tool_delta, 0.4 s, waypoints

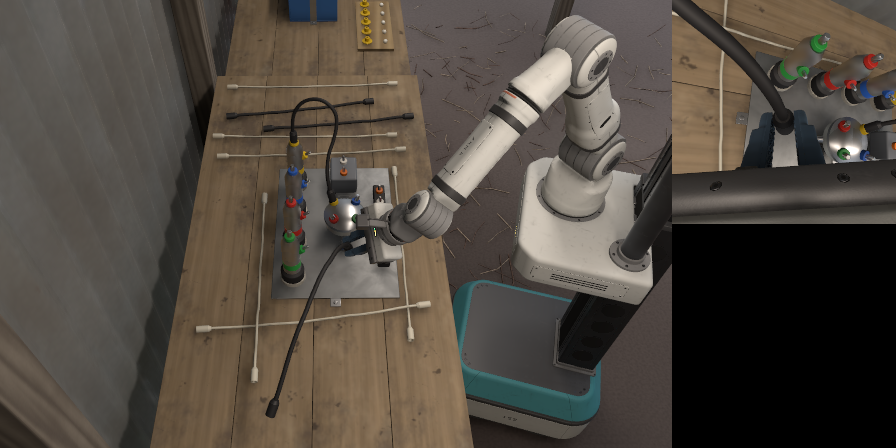R 32 997 755, -60 76 26, -16 -43 89, 18. Base. Camera 2057, 0 77 63, 100 0 0

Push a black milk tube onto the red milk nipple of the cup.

R544599529541539500482 B500500500
